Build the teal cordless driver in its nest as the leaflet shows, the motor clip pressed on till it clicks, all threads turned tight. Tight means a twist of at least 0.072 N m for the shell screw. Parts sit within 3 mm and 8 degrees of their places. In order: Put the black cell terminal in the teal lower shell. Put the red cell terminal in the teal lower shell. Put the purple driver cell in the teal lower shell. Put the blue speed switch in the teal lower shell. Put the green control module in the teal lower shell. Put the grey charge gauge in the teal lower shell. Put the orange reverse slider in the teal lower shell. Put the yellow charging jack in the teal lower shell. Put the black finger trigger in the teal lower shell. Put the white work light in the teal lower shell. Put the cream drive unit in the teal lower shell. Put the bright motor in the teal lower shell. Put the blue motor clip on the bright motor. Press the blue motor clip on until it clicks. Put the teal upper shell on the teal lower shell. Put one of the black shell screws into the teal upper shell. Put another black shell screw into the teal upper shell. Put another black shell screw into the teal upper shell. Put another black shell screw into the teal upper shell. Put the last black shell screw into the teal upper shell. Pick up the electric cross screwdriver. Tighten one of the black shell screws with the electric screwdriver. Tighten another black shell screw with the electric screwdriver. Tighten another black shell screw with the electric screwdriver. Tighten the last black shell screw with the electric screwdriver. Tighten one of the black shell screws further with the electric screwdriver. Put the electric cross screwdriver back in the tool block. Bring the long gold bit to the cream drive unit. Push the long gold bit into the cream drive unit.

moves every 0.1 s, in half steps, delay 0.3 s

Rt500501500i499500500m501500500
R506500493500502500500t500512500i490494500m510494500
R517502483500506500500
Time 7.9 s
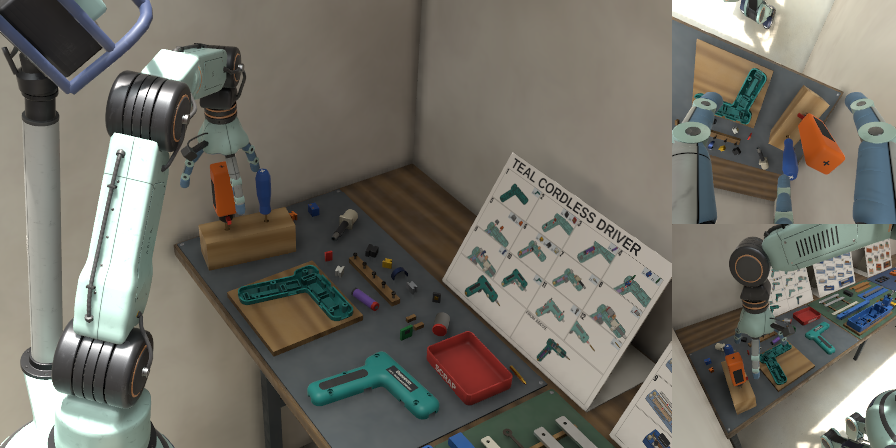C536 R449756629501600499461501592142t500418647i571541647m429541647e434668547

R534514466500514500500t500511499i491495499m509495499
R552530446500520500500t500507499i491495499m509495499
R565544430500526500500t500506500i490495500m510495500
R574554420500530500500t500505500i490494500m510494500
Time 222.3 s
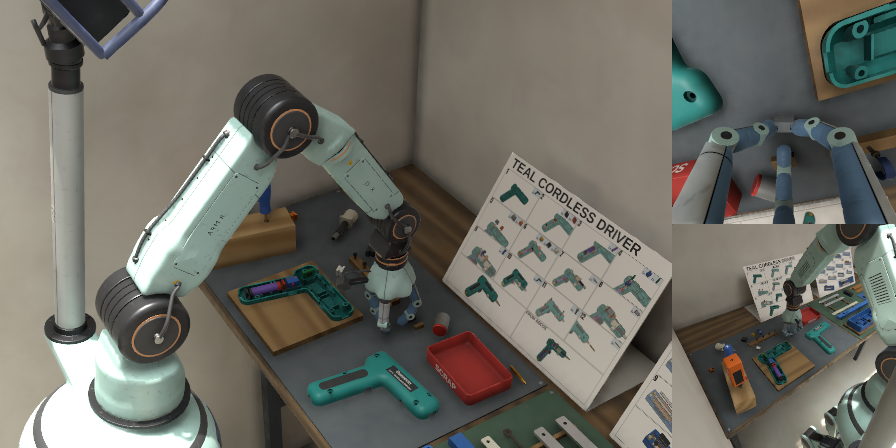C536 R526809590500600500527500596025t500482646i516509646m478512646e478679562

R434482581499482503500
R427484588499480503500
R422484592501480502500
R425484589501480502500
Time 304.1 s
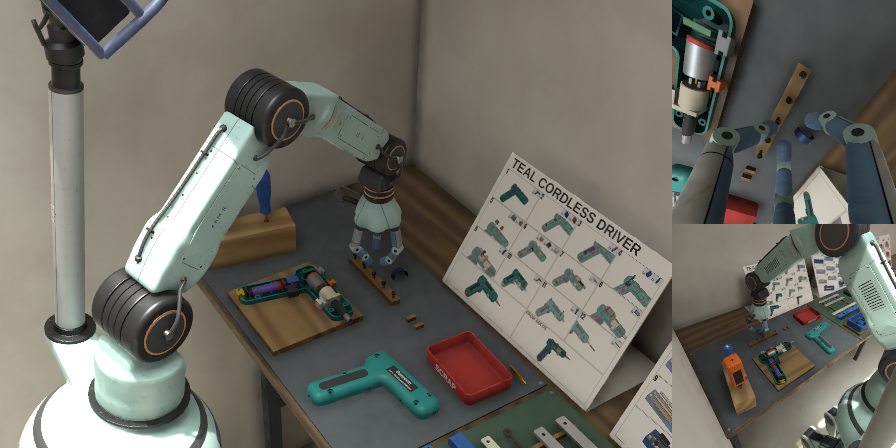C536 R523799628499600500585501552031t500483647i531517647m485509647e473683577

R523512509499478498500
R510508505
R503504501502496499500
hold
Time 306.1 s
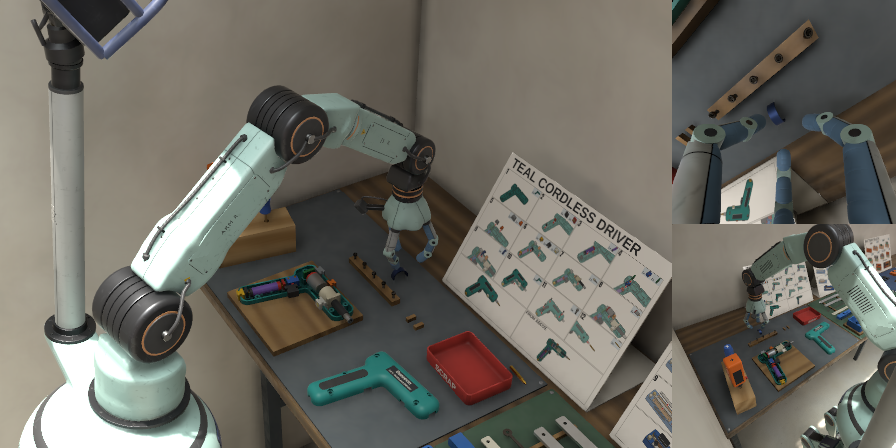C536 R535802632500600500559500581048t500468647i528516647m472516647e481693581

R494528500
R497520499
R497512499
R500506500
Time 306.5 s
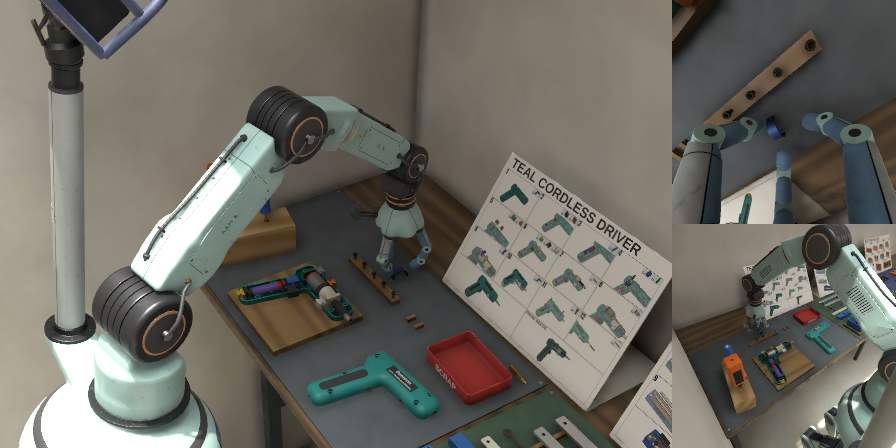C536 R532807632500600500560500580048t500468647i528516647m472516647e481694582

hold
hold
R500500500
Rt500507500m506497500
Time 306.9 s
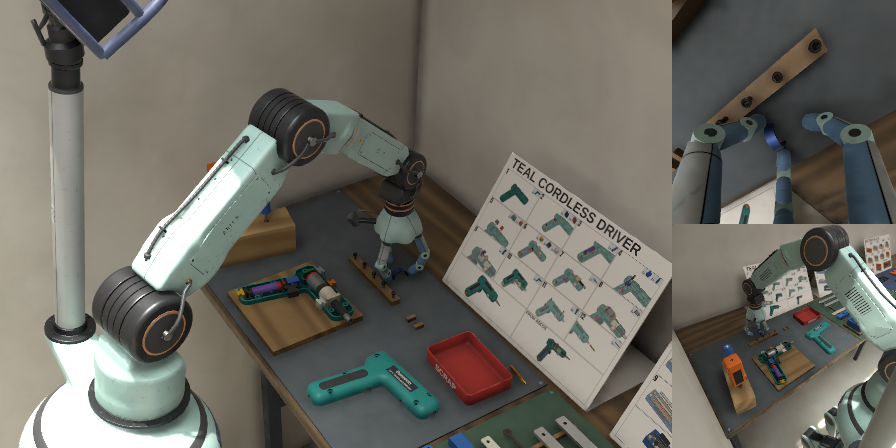C536 R532810632500600500560500580048t500468647i528516647m472516647e481695583

hold
Rt500506500m506497500
hold
Rt500502500m503498500
Rt500503499m503497499
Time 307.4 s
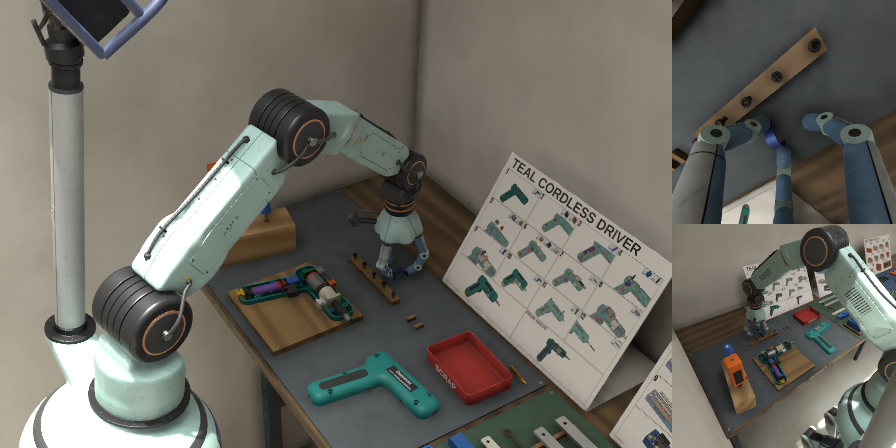C536 R532810632500600500560500580041t500474647i528516647m477514647e482696583

Rm504496499
Rt500504498m505496498
Rm505495498
Rm505495497
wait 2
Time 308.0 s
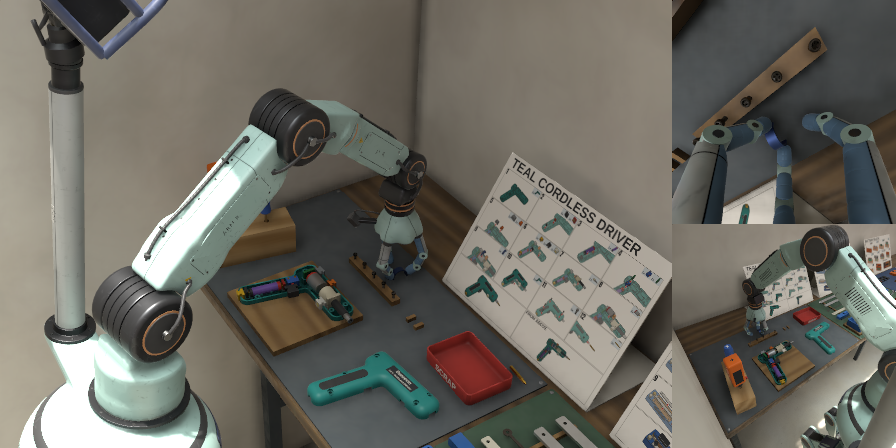C536 R532810632500600500560500580039t500475646i528516647m479513647e482696583

R497486499
R493470498
R471452492498498501500
R445446485498496501500
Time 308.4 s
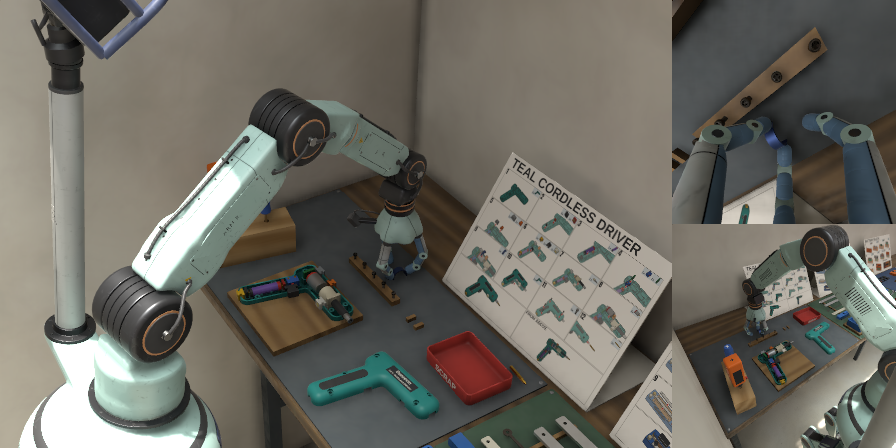C536 R532810632500600500560500580038t500475646i528516647m480513646e482696583

R413462475500492500500
R390484469501490502500
R383496468499490503500
R387502468499490503500
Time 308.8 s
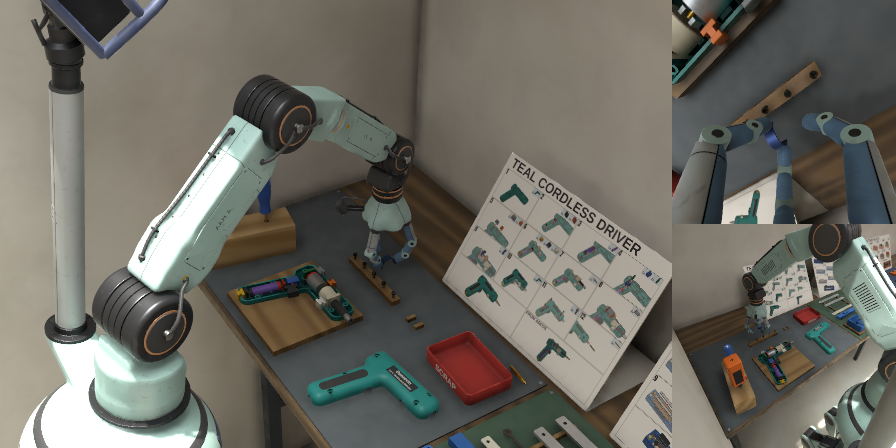C536 R524800630501600500558500581038t500475646i528516647m480513646e476688579

R402506473499492503500
R421510479499494503500
R452514486499496503500
R476516492
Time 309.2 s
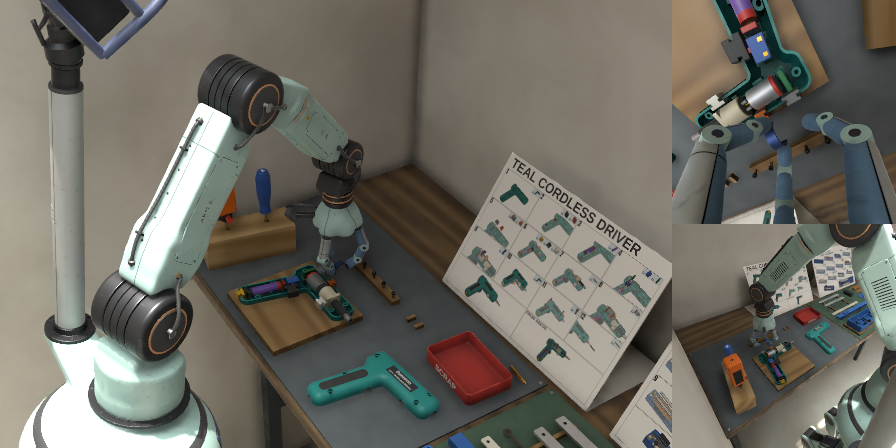C536 R499799623500600500552500586038t500475646i528516647m480513646e464675573

R490512497
hold
hold
hold
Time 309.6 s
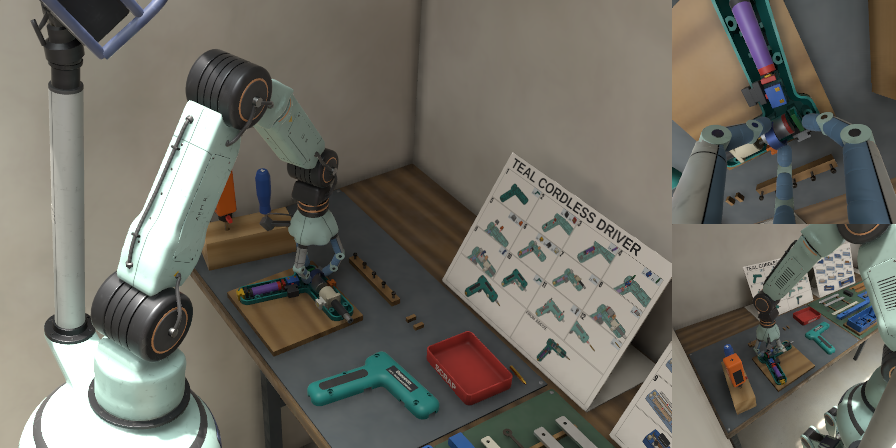C536 R489802620499600499549501587038t500475646i528516647m480513646e460673572

hold
R502504499
R502506499501500502500
R501504502501502502500
R500504500
R500504500
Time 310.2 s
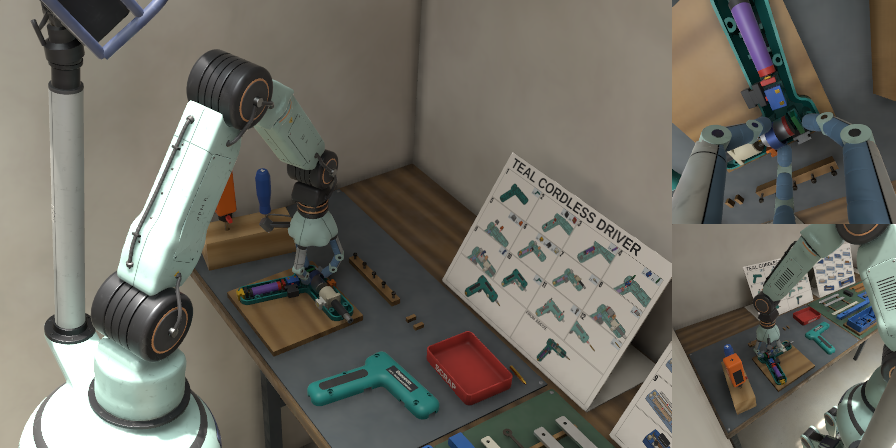C536 R489803621499600499549501587038t500475646i528516647m480513646e460673573

R500504500
hold
R500502500
R499504498
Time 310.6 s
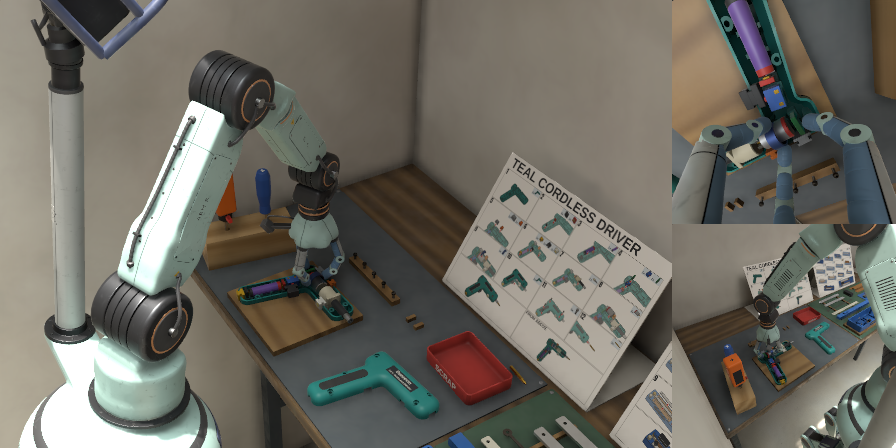C536 R489803621498600500550501586038t500475646i528516647m480513646e461674573

hold
R500502500
R500502500
hold
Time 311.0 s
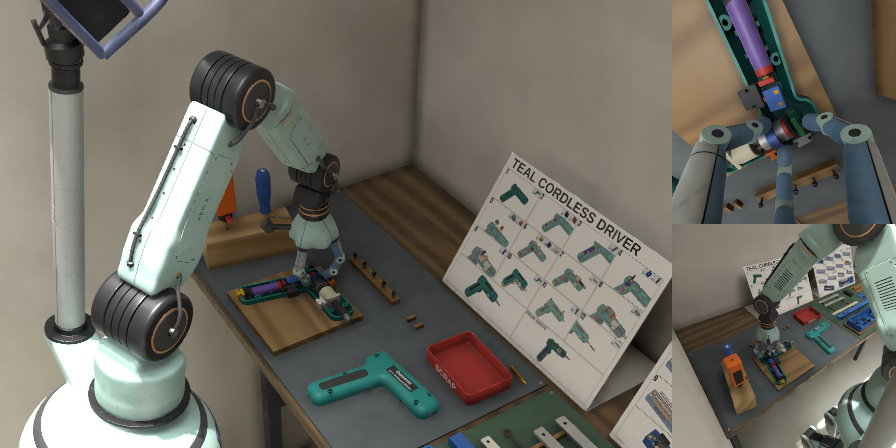C536 R489804621498600500550501586038t500475646i528516647m480513646e461674573

hold
hold
Rt500493500m492505500
Rt500490500m491505499
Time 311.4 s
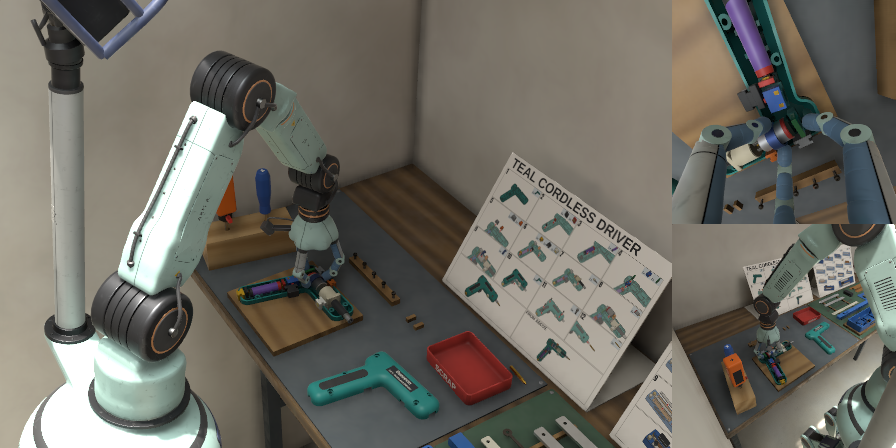C536 R489804621498600500550501586038t500475646i528516647m480513646e461674574

Rt500488500m491505499
Rt500497500m496502500
Rt500503500m501499501
Rt500506500
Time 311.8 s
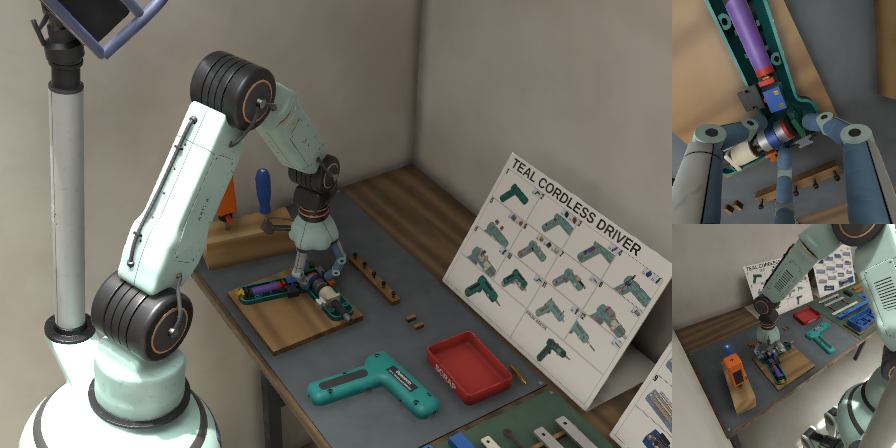C536 R489804621498600500550501586048t500468646i528516647m474516646e461674574

Rm503498501
hold
Rm501498500
Rm501498500
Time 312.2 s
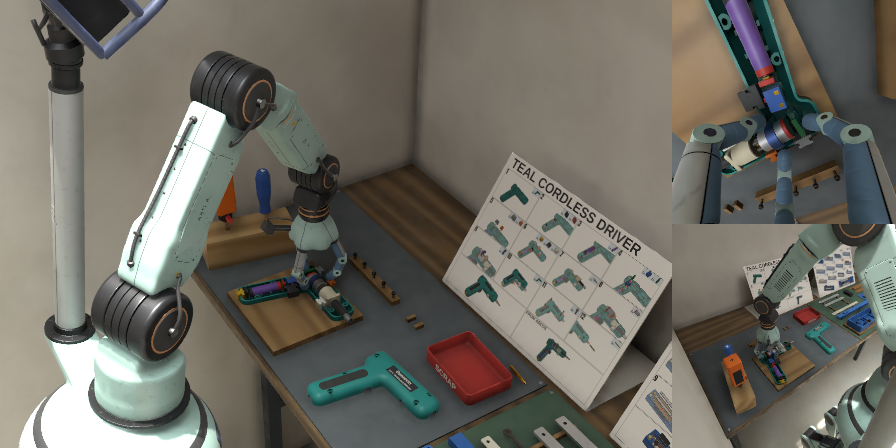C536 R489804621498600500550501586048t500469646i528516647m473517646e461674574

Rm501498500
Rm500499500
Rm500500501
R500496500m499501500
R500490500m499502500
R500484500
R500480500m500501500
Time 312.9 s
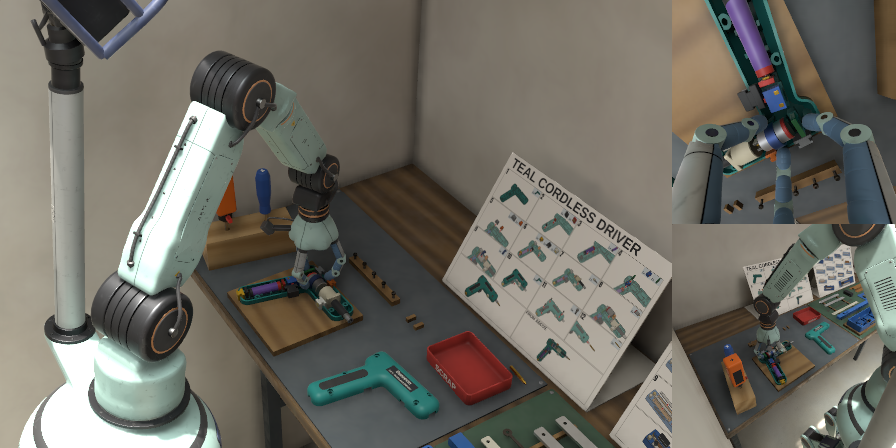C536 R489804621498600499550501586045t500470646i528516647m474514647e461674574

R500484500
R500490500m500499500
hold
R500498500
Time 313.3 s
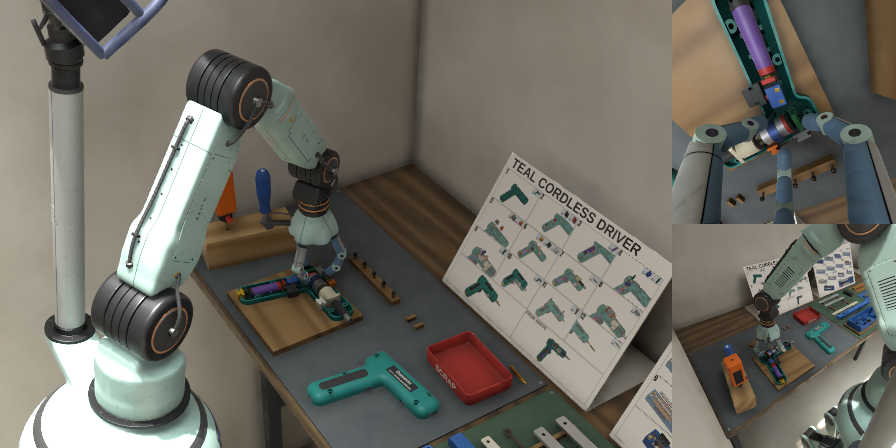C536 R489801621498600500550501586046t500470646i528516647m474516647e460673572

hold
hold
R500500500500504500500t500504500i496498500m504498500
R502500499500506500500
R502500499500510500500t500504500i496498500m504498500
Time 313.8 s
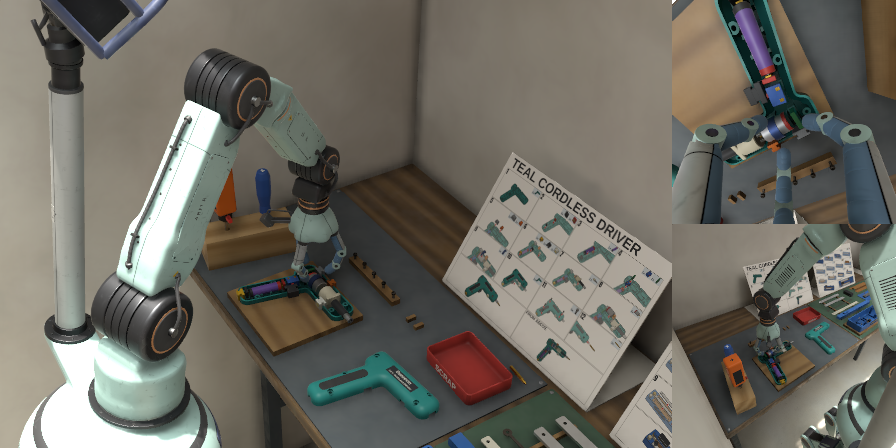C536 R489800621498600500550501586046t500470646i528516647m474515647e459672571

R501500497500516500500t500504500i496498500m504498500
R503498497500520500500t500504500i496498500m504498500
R502498495500520500500t500504500i496498500m504497500
R500500496499520498500t500504500i496497500m504497500
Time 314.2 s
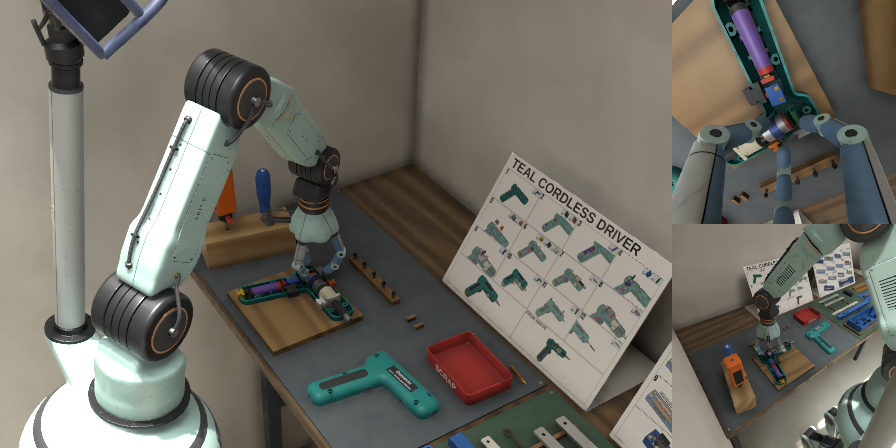C536 R490800620498600500554501584038t500474646i525514647m477513647e460672571

R501500497499520498500t500504500i496497500m504497500
R503498497500520500500t500504500i496497500m505498500
R503498497500522500500t500504500i495498500m505498500
R503498497499520498500t500504500i495498500m505498500
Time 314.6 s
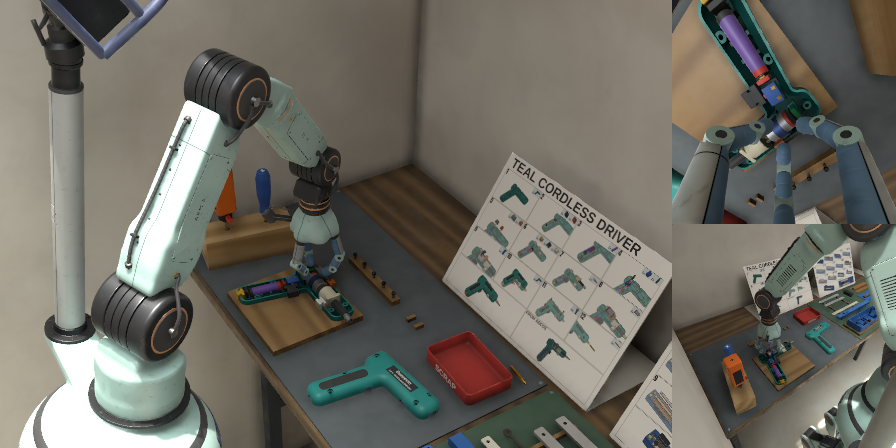C536 R490800619499600500566501575028t500479646i520512647m481511647e459672571

R503498497499520498500t500504500i495498500m505497500
R501498497502520499500t500504500i495497500m505497500
R501500497502518499500t500504500i496497500m505497500
R501500497500512500500t500504500i495497500m505497500
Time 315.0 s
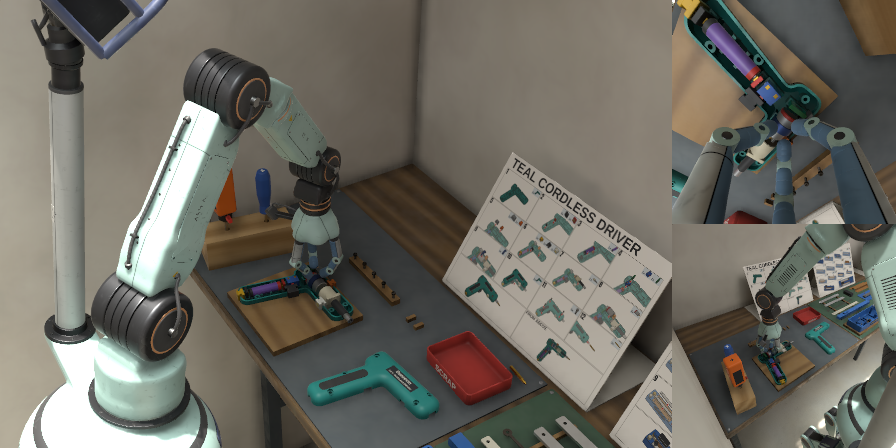C536 R491799619499600500577501564017t500484646i515509647m487508647e459671570

R501500497500508500500t500504501i495497500m505497500
Rt500504500i495497499m505497499
Rt500505500i495497499
Rt500503498i496498497m505497497
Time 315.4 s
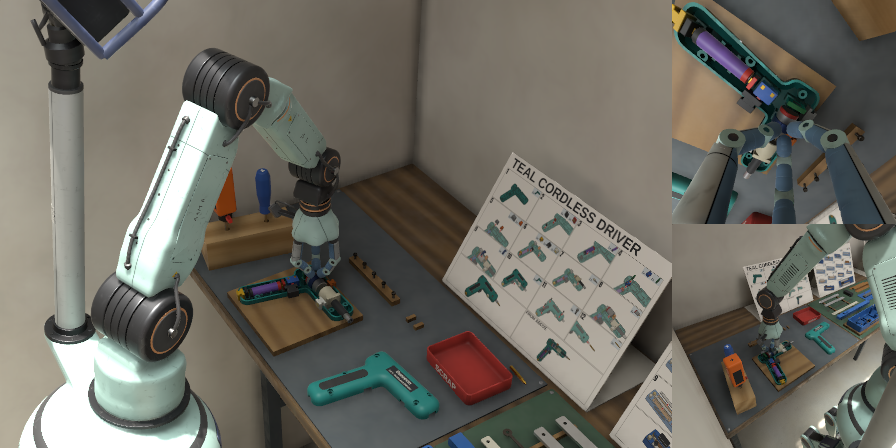C536 R491799618500600500585500553006t500488646i510506647m492505647e459671569

Rt500506497i493496496m508495495
Rt500504498i494497497m507496497
R500502500
R500506500
R500508500
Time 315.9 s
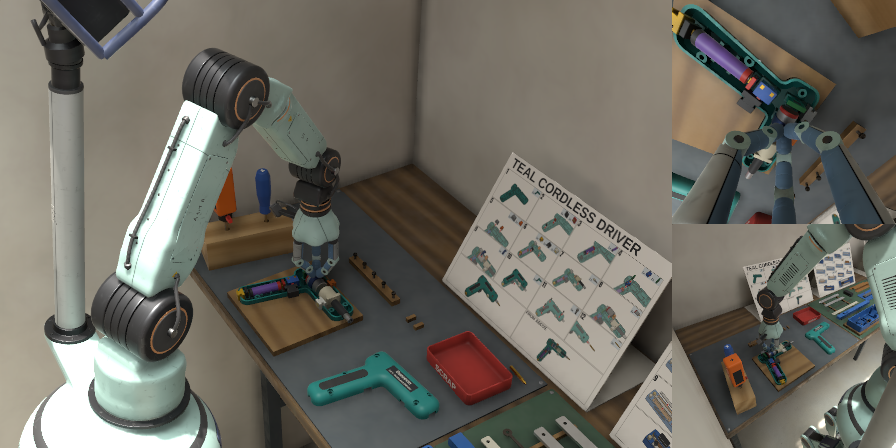C536 R491799618500600500586500552000t500492647i507504646m495503647e459671569

R500510500m506496496
R500512500
R498514501i495498497m506497497
R498518501m506498497
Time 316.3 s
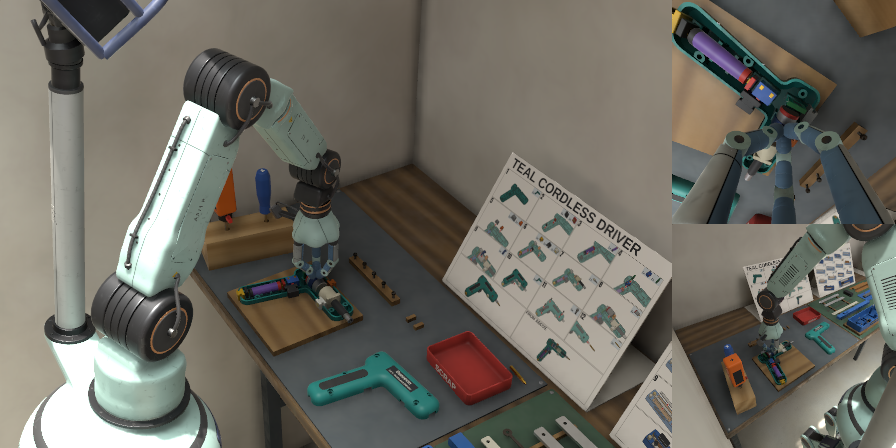C536 R491800618500600500586500552000t500492647i507503647m495503648e459671570

R498520501498500501500
R497522499t500504498
R497522499i495498498m505499498
R497522499
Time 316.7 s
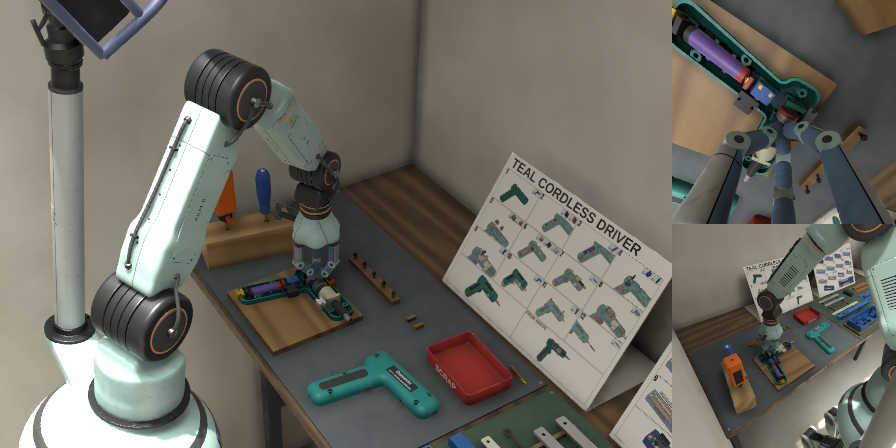C536 R491801618500600501586499552000t500491647i507503646m495502646e460672570

Rt500503497
Rt500503498
Rt500503498
Rm505500499
R497516499
R497508499
R497496499
R497480499t500503498i496498498
R497470499
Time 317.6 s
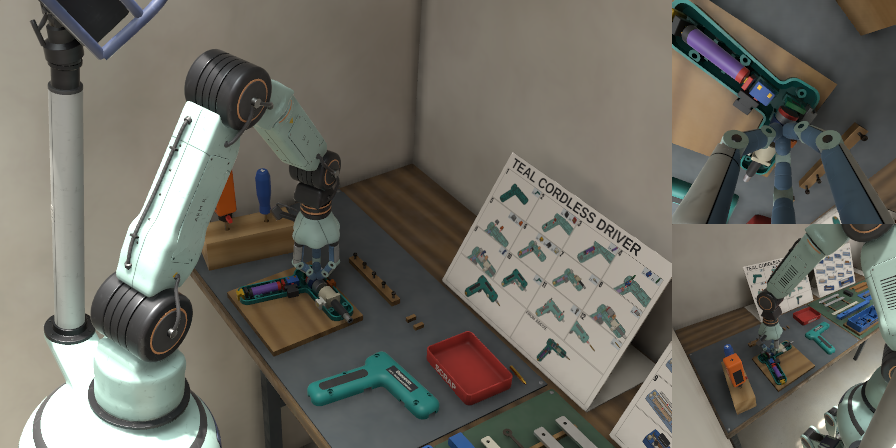C536 R491801618500600500586500552000t500491646i507502646m495502646e460672570

R499470498
R500478500
R501484502
Rt500503499
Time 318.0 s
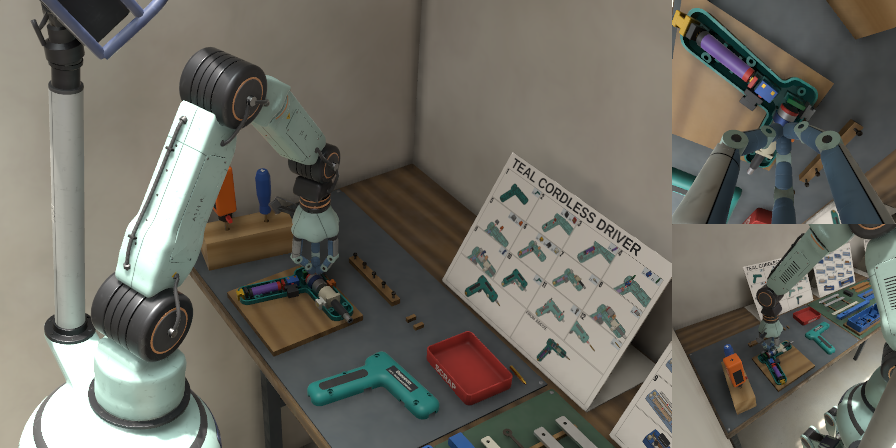C536 R491796618500600500586500552000t500491646i507503646m495503647e458670568

Rm504499498
hold
hold
R506494489500496500500t500499500i500500499m501501499
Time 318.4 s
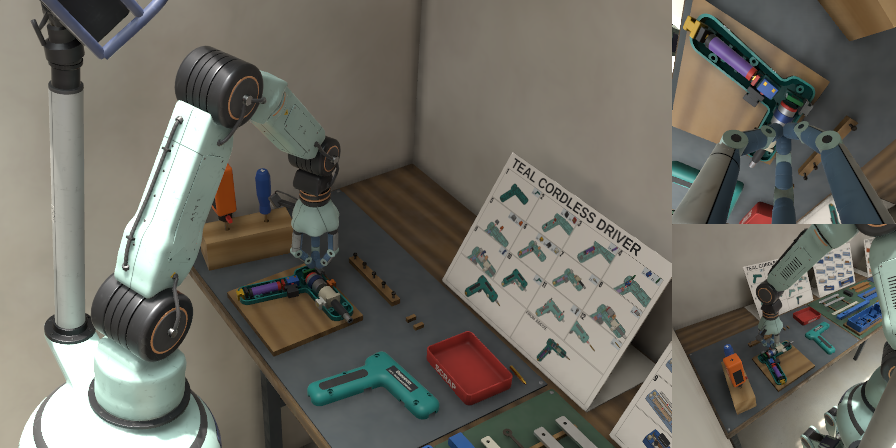C536 R491794618500600500586500552000t500491646i507503646m494503647e457669567

R518490474500490500500t500483502i514509502m485510502
R533494447500482500500t500467501i529517501m469519501
R548504424500472500500t500465500i533520500m466520500
R561510406500466500500t500476499m474515499
R567514395499462498500t500489499
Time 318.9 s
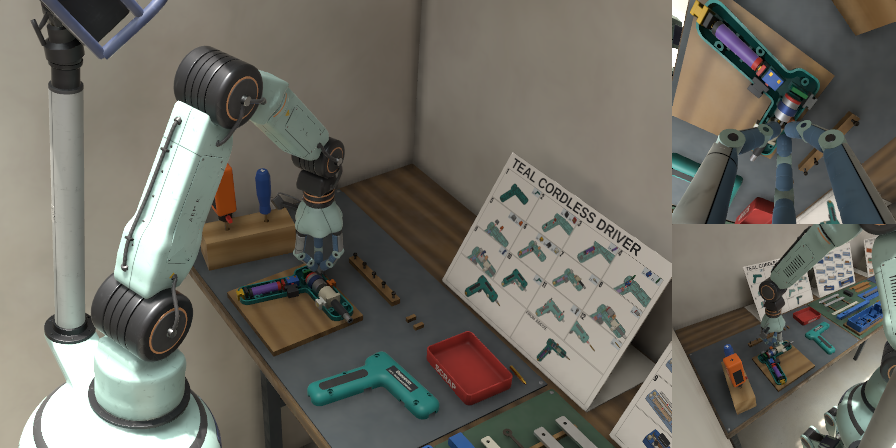C536 R494792614500600500583500556015t500482648i513507647m489507647e457668565

R570514392499460498500i504503499m495503499
R567516391499460498500i501501500m499500499
R567516395499460498500
R568514397497460499500t500501500
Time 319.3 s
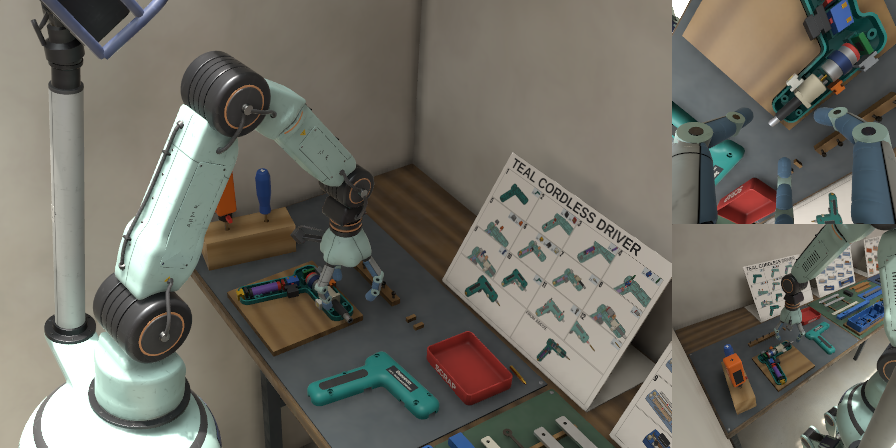C536 R507794593500600501565500576080t500452647i541523647m459525647e460667557

R558514410497466499500i499500500m500499500
R545516427497474499500
R531516452497482499500
R518514474497490499500
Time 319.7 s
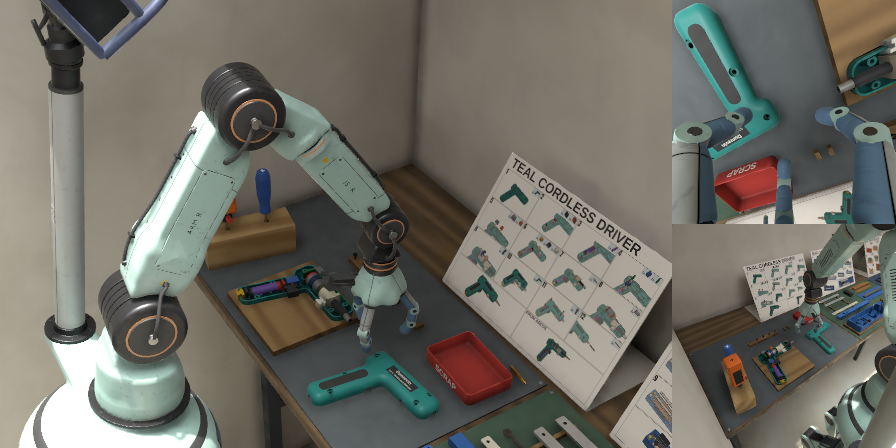C536 R521797570499600501540499592080t500452647i542524647m459524646e467668551

R508508488499496498500
hold
hold
hold
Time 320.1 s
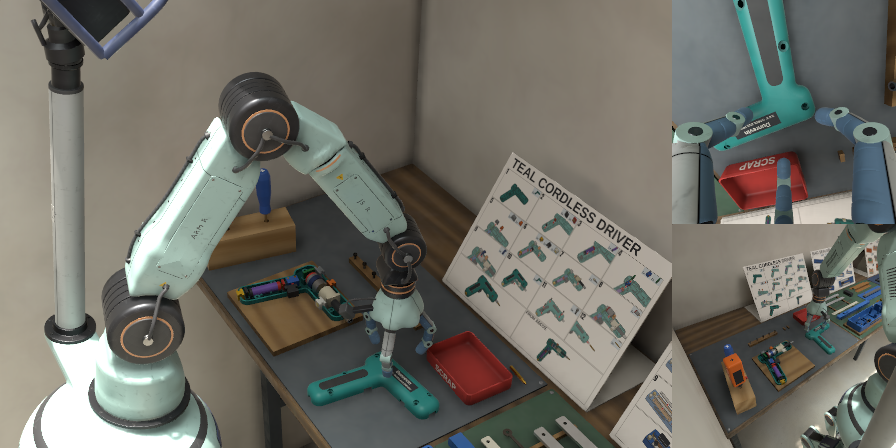C536 R527801561499600500529500596080t500452647i541524647m458524646e473670548

Rt500503500i511506500m506497500
hold
Ri509505500
R500502500
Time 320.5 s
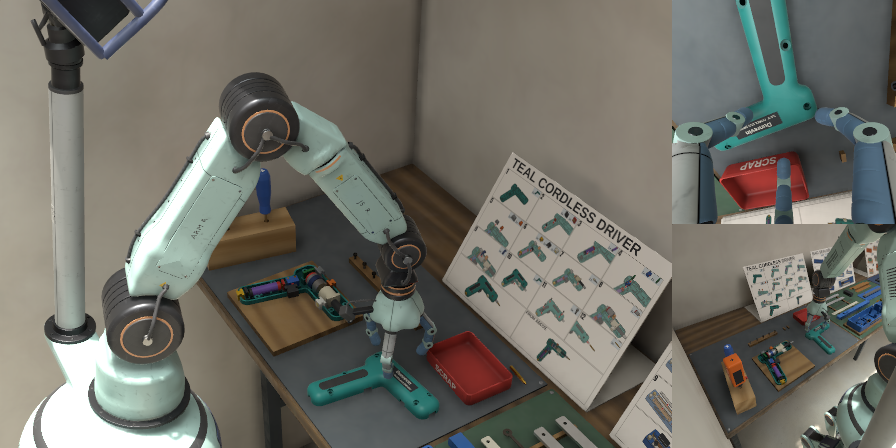C536 R527801561500600500529500596079t500452647i541524647m459524646e473670548

hold
hold
hold
hold
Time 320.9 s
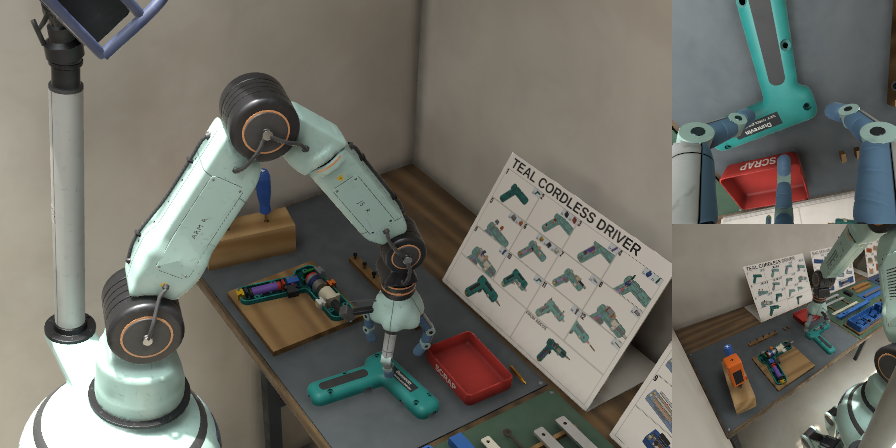C536 R527801561500600500529500596081t500455647i551530647m464521647e473671548

hold
R497504499
R493508498
R486518497500498500500
R481526494
R487528494
R495528498
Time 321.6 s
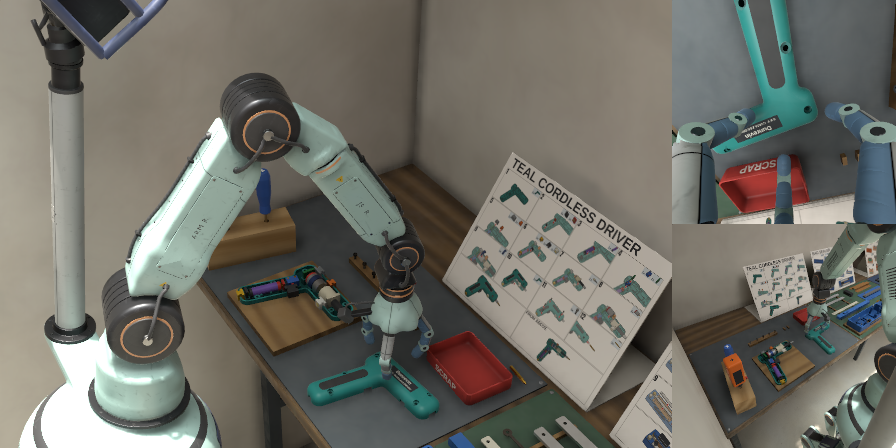C536 R526802560500600500529500596081t500455647i551530647m464521647e473671548

R498522501
R500514500
R500506500
hold
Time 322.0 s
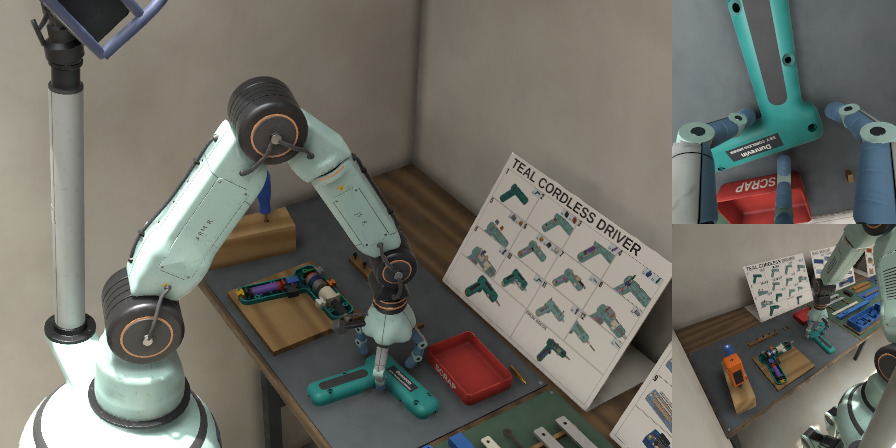C536 R523808560500600500528500596081t500455647i551530647m464521647e476673549

hold
hold
Rt500511500i489494500m508495500
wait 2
Rt500506499i494496500m505497500
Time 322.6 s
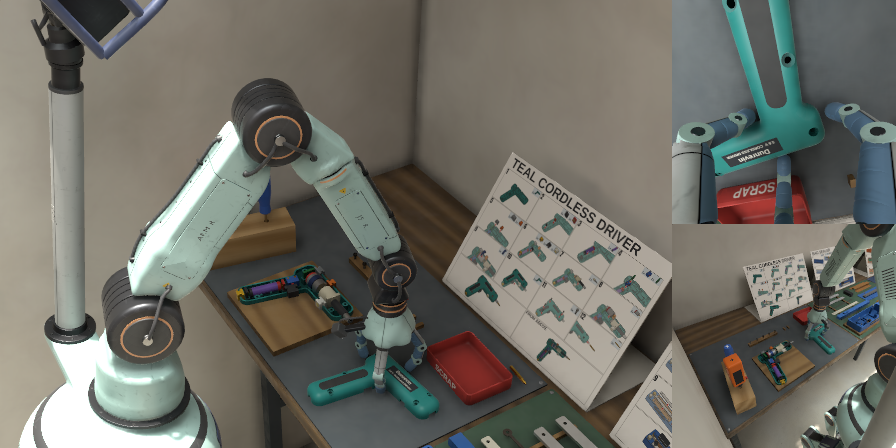C536 R524810560500600500528500596081t500455647i551530647m464521647e477674549

Rt500509498i490493499m508495499
Rt500512497i486491498m511494498
Rt500515496i484489498m514492497
Rt500517495i484488498m515491496
Rt500519493m516490494
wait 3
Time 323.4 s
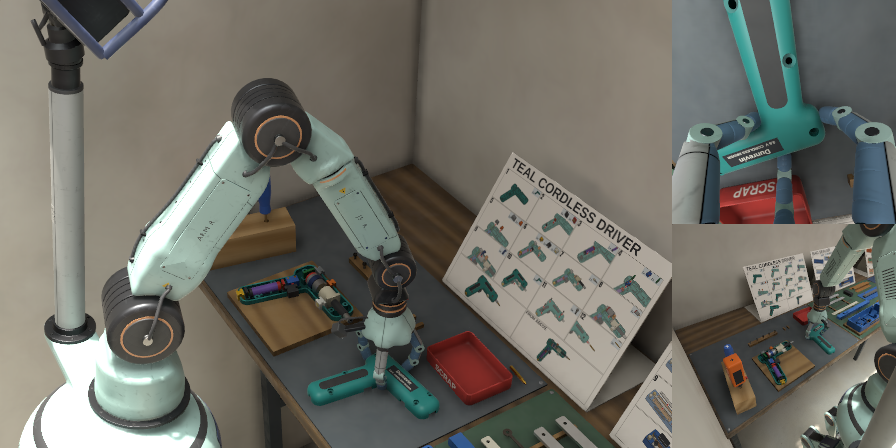C536 R524810560500600500528500596066t500464647i544526647m470518648e477673549

R500488500
R498472505
R490452519
R482442537498502501500
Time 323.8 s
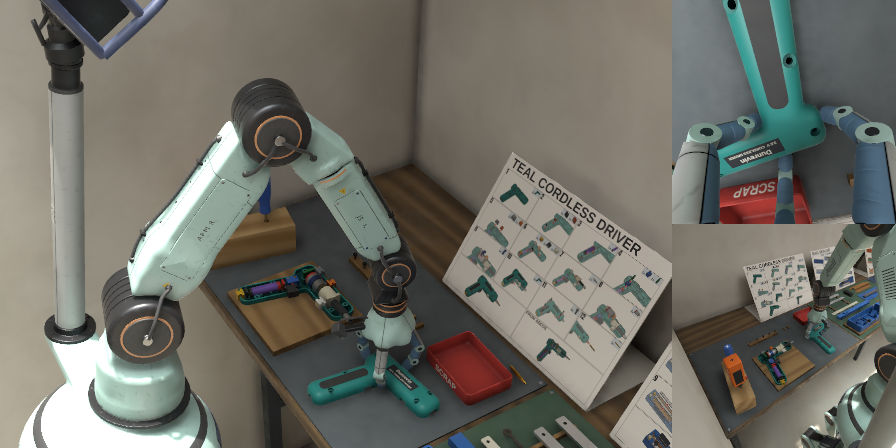C536 R523809560500600501528499596065t500465646i545526647m471519647e477673549

R473456564498504501500
R463476587
R459488599501504502500
R457494600501506502500
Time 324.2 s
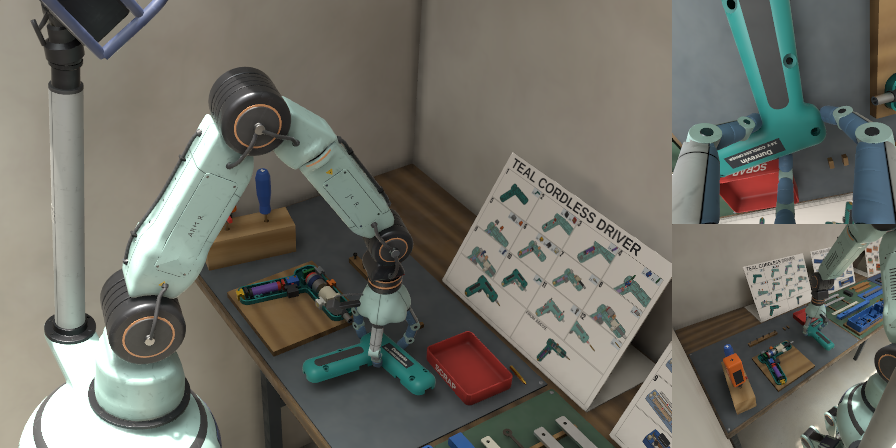C536 R521799565500600500529500596065t500465646i545527647m471520647e469669549

R455496601
R456496598501504502500
R456496598501504502500
R460494597501504502500
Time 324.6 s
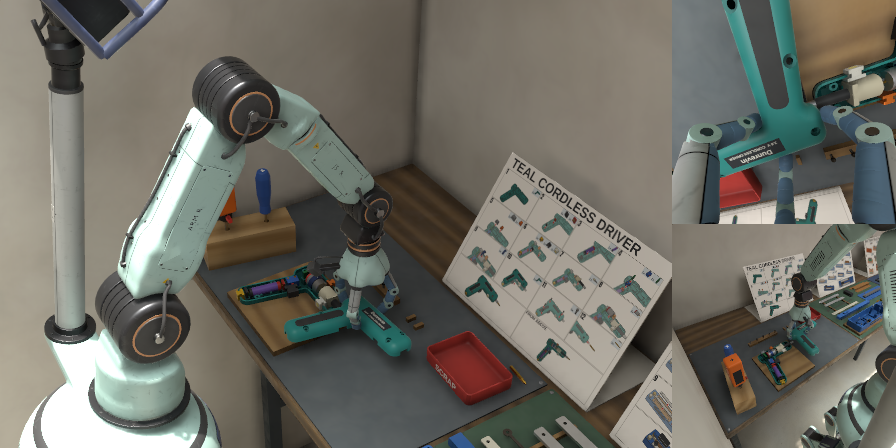C536 R512796587500600499533501595065t500465646i545527647m471520647e464668555

R466496584501504502500
R471500565
R480502544
R488504526
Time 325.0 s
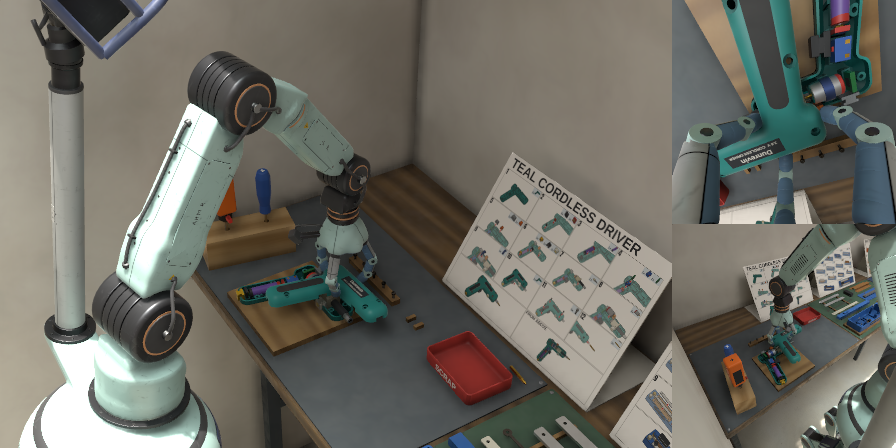C536 R503795608499600498535502594065t500465646i545527647m471520647e462669563

R496504512
R500500504
hold
hold
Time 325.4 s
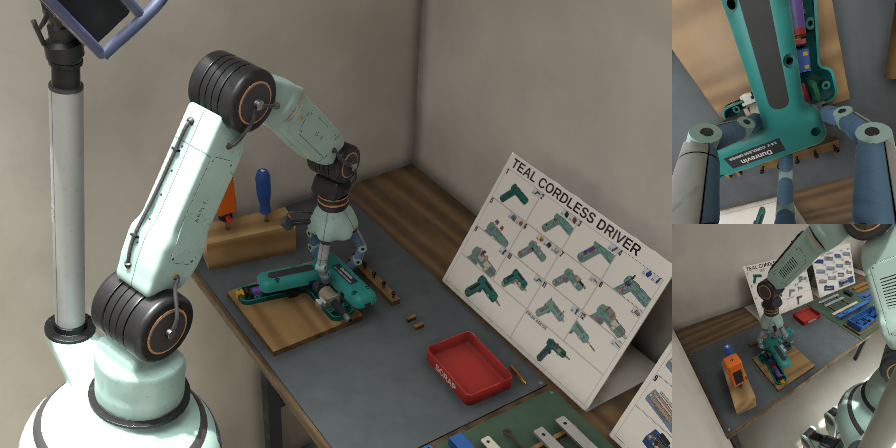C536 R499796616499600498536502593065t500465646i545527647m471520647e462671568

R496500501500502500500
R491502504
R481502505500502500500
R471502509
R466502511502502499500
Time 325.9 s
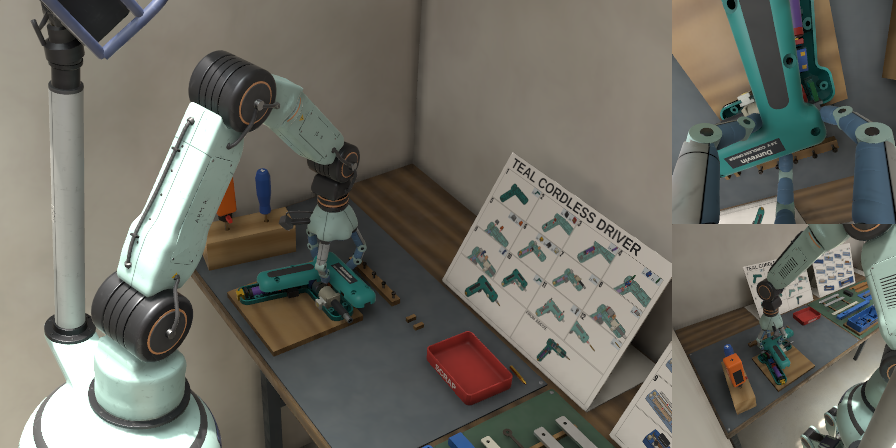C536 R499796617499600499536502593065t500465646i545527647m471520647e461672568

R464506512
R471514509500502500500
R481522507
R491518504
